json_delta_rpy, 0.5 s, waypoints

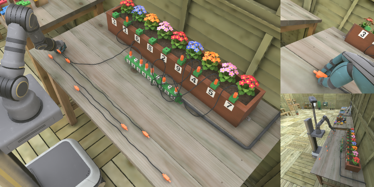R 396 328 15, 0 31 -95, 100 2 0, 12, tips 13 24 105, 18 48 106, 4 49 105. Base. Camera 22 -801 1035, 40 45 -79, 75 -66 0

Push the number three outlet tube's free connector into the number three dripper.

{"arm": {"position": {"x": 8.1, "y": -8.5, "z": 41.4}, "rotation": {"roll": -5.9, "pitch": -4.0, "yaw": 4.6}, "grip": 0.00, "thumb": {"thumb_x": 0.6, "thumb_y": 11.3, "thumb_z": -3.4}, "index": {"index_x": -0.5, "index_y": -7.6, "index_z": -3.4}, "middle": {"middle_x": 0.0, "middle_y": -3.6, "middle_z": -1.1}}, "base": {"forward": 0.0, "left": -0.1, "turn_left": 0.0}}
